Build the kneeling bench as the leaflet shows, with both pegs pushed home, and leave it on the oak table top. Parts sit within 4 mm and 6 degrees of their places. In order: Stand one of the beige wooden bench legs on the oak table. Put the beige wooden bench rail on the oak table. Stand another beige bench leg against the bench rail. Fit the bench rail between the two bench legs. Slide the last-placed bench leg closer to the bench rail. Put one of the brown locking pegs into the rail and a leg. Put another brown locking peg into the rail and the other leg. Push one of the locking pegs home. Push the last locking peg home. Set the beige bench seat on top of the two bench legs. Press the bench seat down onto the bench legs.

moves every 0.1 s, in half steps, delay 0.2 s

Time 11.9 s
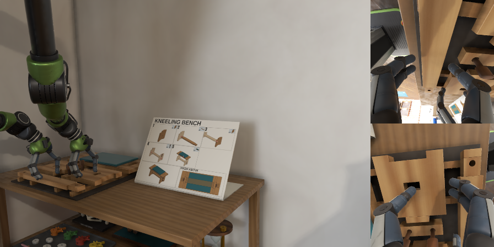C508 R399596563522597486446500416065t500458645i512541646m488541646e403506482 L359597562526595483554500584065t500541645i512459646m488459646e310513480

R505520494 L500522497
R504512495 L501512498
hold
hold
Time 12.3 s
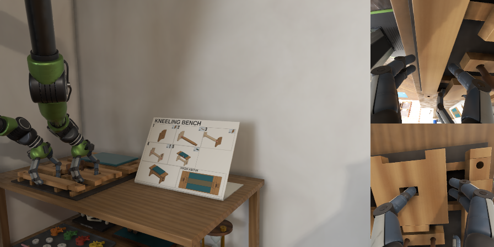C508 R400600562522597487446501416065t500458645i512541646m488541646e402505483 L359602562526595483554500584065t500541645i512459646m488459646e311513481

Rt500504500i500496500m500496500 L500500497t500496500i500504500m500504500
Rt500512500i500488500m500488500 Lt500488500i500512500m500512500
Rt500512500i500488500m500488500 Lt500488500i500512500m500512500
Rt500505500i500497500m500497500 Lt500489500i500511500m500511500
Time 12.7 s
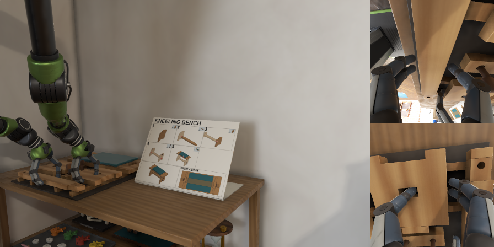C508 R400601562522597487446501416058t500462645i512537646m488537646e403505483 L359602562526595483554500584057t500537645i512463647m488463647e311513482

Rt500516496i500488498m500488498 Lt500493498i500505499m500505499
Rt500530489i500477494m500477494 Lt500479493i500515496m500514496
Rt500535486i500472492m500472492 Lt500467486i500525492m500524492
Lt500466485i500527491m500526491
Rt500535486i500469491m500469491 Lt500466485i500529490m500529490
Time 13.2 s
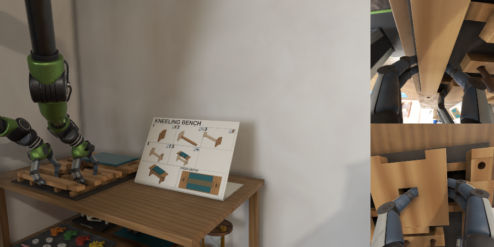C508 R400601562522597486446500416050t500467645i512534646m488534646e403505483 L359602562526595483554500584044t500530644i512469646m488469646e311513482

Lt500467486
Li500530490
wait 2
R498482499 L501476498
R503466502 L498454499
R518450516502498497500 L489426504
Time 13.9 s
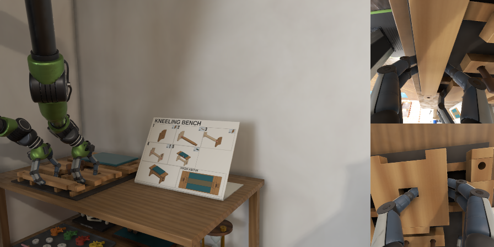C508 R400600562522597486446500416050t500467645i512534646m488534646e403505483 L359602562526595483554500584043t500529644i512469646m488469646e311513481

R541444532504494495500 L476410511
R569448552509492492500 L457410525
R588456562513488490500 L443420534
R588470537520486485500 L435440538
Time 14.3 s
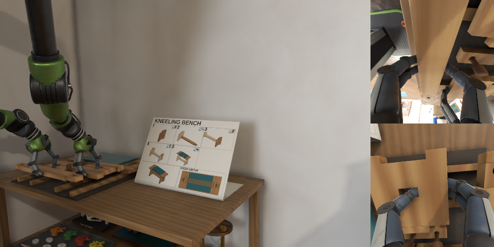C508 R405593567524596488448502415050t500467645i512534646m488534646e405506482 L356589564526595484554499584043t500529644i512469646m488469646e310513478

R571478497525484481500 L439458536
R529486441524486483500 L450472527
R484488404519490489500 L464480517
R448492382511496496500 L478486508500500500500
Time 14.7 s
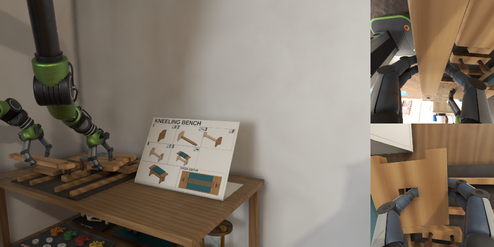C508 R417589570532595501456516412050t500467645i512534646m488534646e409509474 L346582570526595483554500584043t500529644i512469646m488469646e312513479

R429496377506500499500 L489492504
R419500383500504503500 L496496502
R416504390495506506500
R416508403490510510500
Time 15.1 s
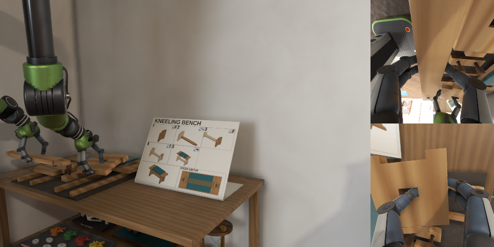C508 R408588551533594506457521412050t500467645i512534646m488534646e411513456 L343580571526595483554500584043t500529644i512469646m488469646e312513480

R418510417486510512500
R426514436482512514500
R437516458479512514500
R453516478480512512500
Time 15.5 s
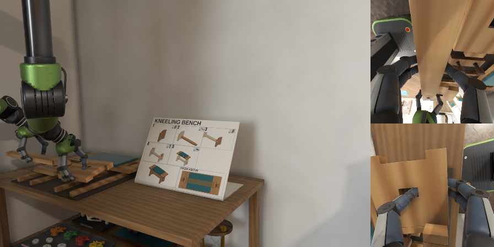C508 R395590537528596498452512413050t500467645i512534646m488534646e412513451 L343580571526595483554500584043t500529644i512469646m488469646e312513481

R470514496484510510500
hold
hold
hold
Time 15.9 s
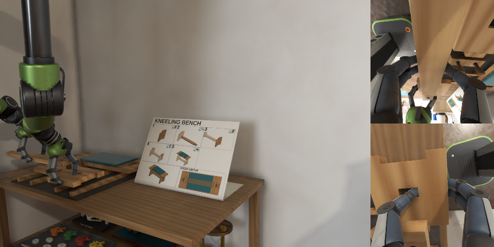C508 R389593535522597487447501415050t500467645i512534646m488534646e409513456 L343580571526595483554500584043t500529644i512469646m488469646e312513481

hold
hold
hold
hold
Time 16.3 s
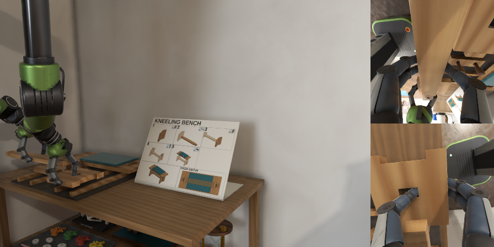C508 R389593535522597486446500416050t500467645i512534646m488534646e409513456 L343580571526595483554500584043t500529644i512469646m488469646e312513481

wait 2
B500495499
B500487497
B500477495
B500468494
B500458492
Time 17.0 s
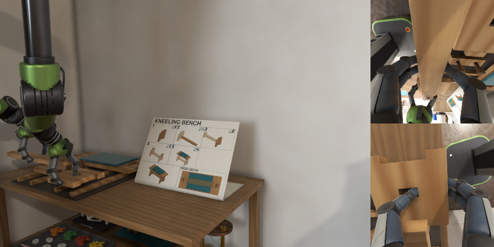C508 R391593534522597486446500416050t500467645i512534646m488534646e413513454 L346580570526595483555500584043t500529644i512469646m488469646e317513479

Rt500534487 B499450490
B499443488
B499438487
B499433486
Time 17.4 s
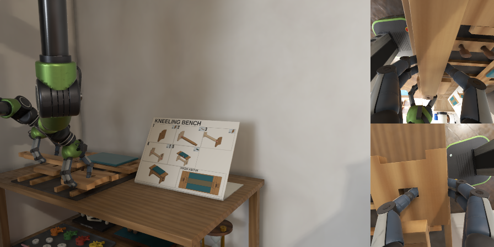C508 R411593525521597486444500417050t500467645i512534646m488534646e431513444 L366580563526595482557500582043t500529644i512469646m488469646e335513472

B499430486
B499427486
Lt500467487 B499426485
B498427485
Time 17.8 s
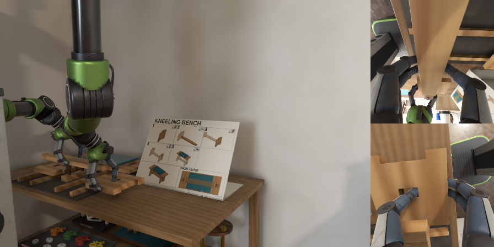C508 R439593512521597485441500420050t500467645i512534646m488534646e457513430 L396580552525595481560500580043t500529644i512469646m488469646e363513462

B499429485
B499432486
B499436487
B499442488
